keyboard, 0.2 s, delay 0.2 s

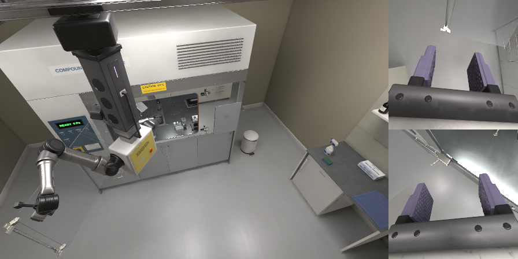R -790 1355 1407, -53 78 33, 53 0 85, 71. L -811 945 380, -67 74 4, 6 0 100, 50. Base. Camera 1722, -2 69 72, 100 2 0

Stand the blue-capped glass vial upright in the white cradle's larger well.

R> f18 L> f18
